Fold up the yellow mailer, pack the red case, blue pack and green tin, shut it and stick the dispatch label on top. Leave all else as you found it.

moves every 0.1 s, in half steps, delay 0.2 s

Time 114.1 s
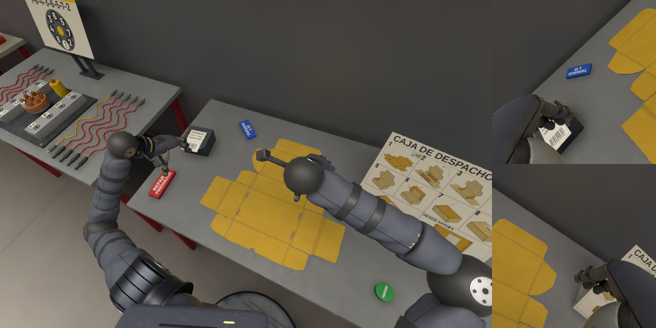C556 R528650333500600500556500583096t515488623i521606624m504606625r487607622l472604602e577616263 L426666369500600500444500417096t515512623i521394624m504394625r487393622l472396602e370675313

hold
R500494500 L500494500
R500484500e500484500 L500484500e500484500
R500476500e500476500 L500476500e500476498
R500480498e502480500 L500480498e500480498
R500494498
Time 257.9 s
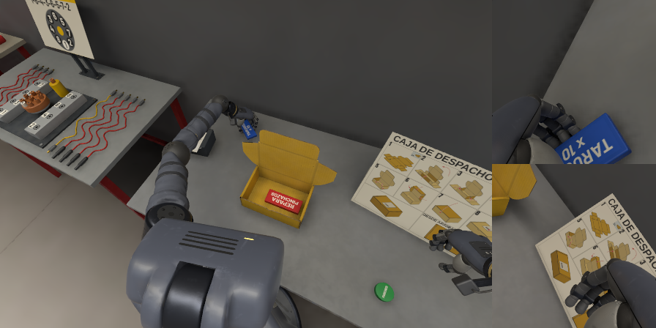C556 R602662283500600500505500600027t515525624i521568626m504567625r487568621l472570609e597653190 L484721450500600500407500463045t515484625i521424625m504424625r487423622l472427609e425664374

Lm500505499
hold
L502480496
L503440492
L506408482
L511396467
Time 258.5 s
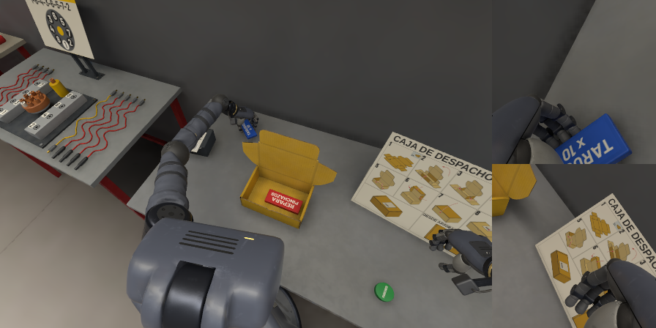C556 R602662283500600500505500600027t515525624i521568626m504567625r487568621l472570609e597653190 L485718449500600500407500463045t515484625i521424626m504424625r487424622l472428609e424664374

L519394450e454460497
L524392440
L525392434
L525392434
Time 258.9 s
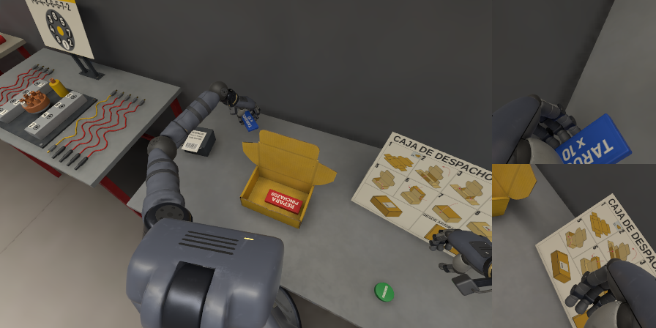C556 R602662283500600500505500600027t515525624i521568626m504567625r487568621l472570609e597653190 L488696441499600501407500463045t515484625i521424626m504424625r487424622l472428609e415656374

L527390434
L527390434
L527392434
L527392434
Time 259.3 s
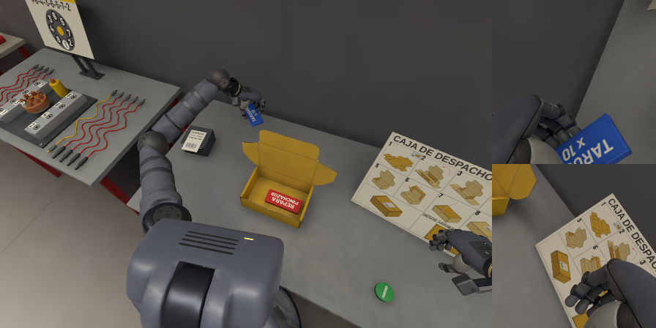C556 R602662283500600500505500600027t515525624i521568626m504567625r487568621l472570609e597653190 L492675429500600501407500463045t515484625i521424626m504424625r487424622l472428609e410649374

L525394432e519468510
L521400428e521464510
L514416419
L503436408
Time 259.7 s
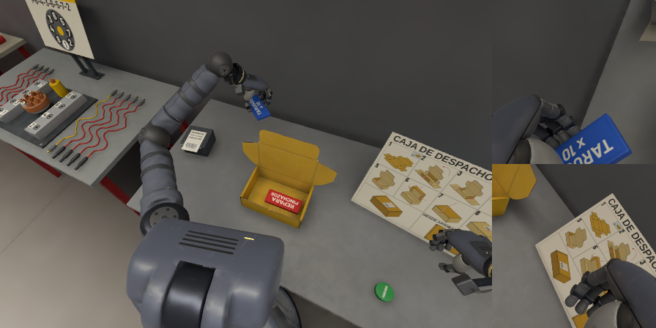C556 R602662283500600500505500600027t515525624i521568626m504567625r487568621l472570609e597653190 L498649412500600501407500463045t515484625i521424626m504424625r487424622l472428609e414643376

L490460395
L479478383
L479492406
L488498455
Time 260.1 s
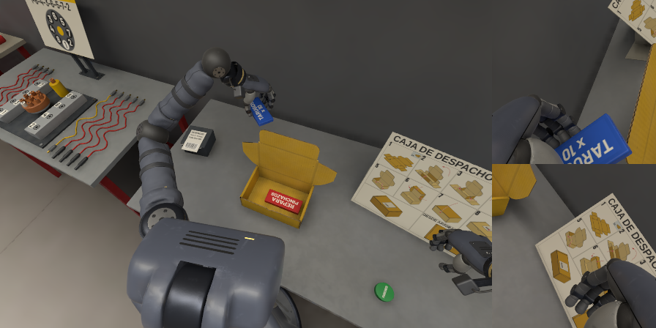C556 R602662283500600500505500600027t515525624i521568626m504567625r487568621l472570609e597652190 L498637391500600501407500463045t515484625i521424626m504424625r487424622l472428609e414638376

L499502490
hold
hold
hold
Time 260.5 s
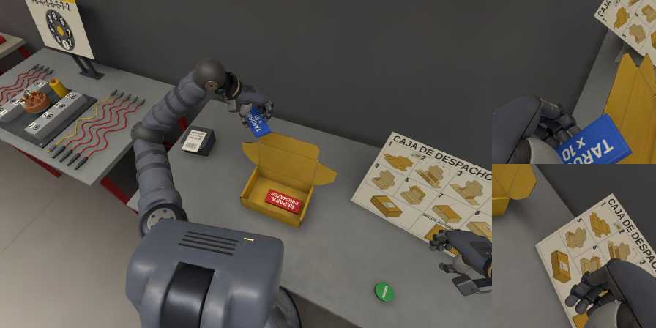C556 R602662283500600500505500600027t515525624i521568626m504567625r487568621l472570609e597652190 L496637382500600501407500463045t515484625i521424626m504424625r487424622l472428609e411637375

B499500501
B492500510
B478499527
L492498497 B464498546
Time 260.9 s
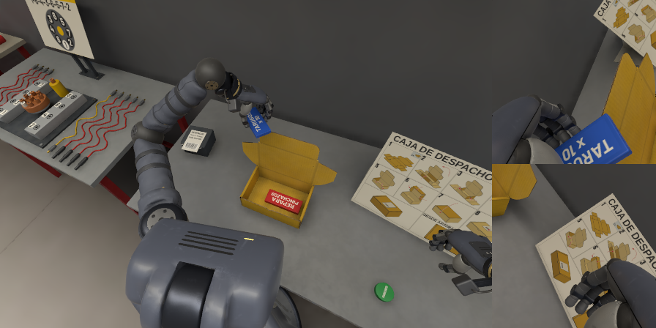C556 R602662283500600500505500600027t515525624i521568626m504567625r487568621l472570609e597652190 L496637382500600500407500463045t515484625i521424626m504424625r487424622l472428609e411638375

R488492495 B454497559
R488492497 L487494493 B450497563
B452497560
L506500501 B459498550
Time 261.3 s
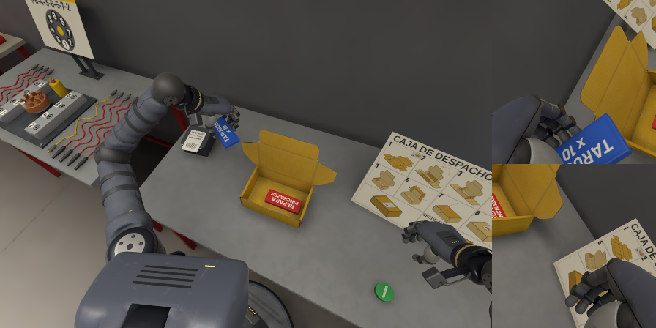C556 R585661289500600500490500600027t515525624i521568626m504567625r487568621l472570609e594653195 L465637372500600500413500450045t515484625i521424626m504424625r487424622l472428609e387638357

B471499535
R506504501 B486499516
R506504501 L508502505r501503499
hold
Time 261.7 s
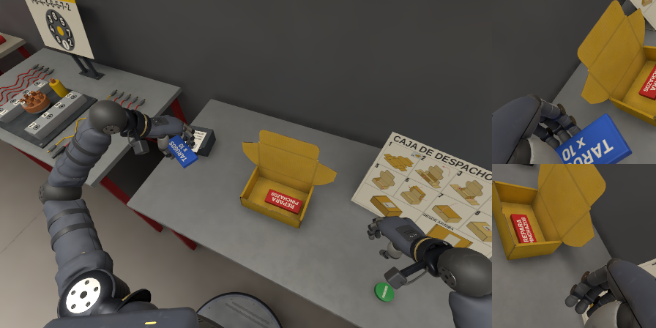C556 R569661291500600500478500598027t515525624i521568626m504567625r487568621l472570609e589653202 L440636358500600501421500439045t515484625i521424626m504424625r487424622l472428609e360638329

hold
hold
hold
R498498500
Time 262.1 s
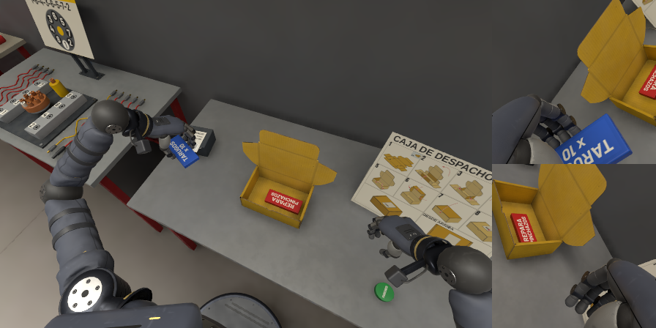C556 R569662292500600500477500597027t515525624i521568626m504567625r487568621l472570609e589652201 L440637358499600500421500439045t515485625i521424626m504424625r488424621l472428609e359638328

hold
hold
L500500500t501485497r500501500
L500500498 B500500500
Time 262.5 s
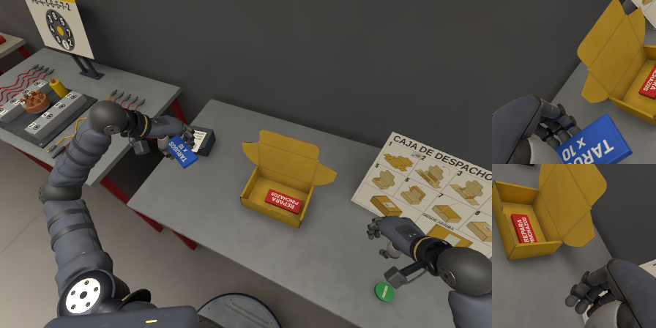C556 R569662292500600500477500597027t515525624i521568626m504567625r487568621l472570609e589652201 L440637358500600500421500439045t515485625i521424626m504424625r488424621l472428609e359638328

L533524495500494500500
L573554491500488500500
L598570488500486500500
L602570486500486500500
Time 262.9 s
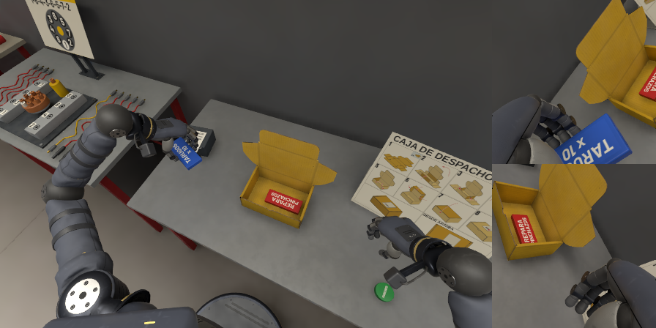C556 R568661292500600500477500597027t515525624i521568626m504567625r487568621l472570609e589652201 L444640357500600500423500436045t516485624i521424626m504424625r488424621l472428609e361638329

L598570484500484500500
L596570485500484498500
L596572485500484498500
L598572488502484500500
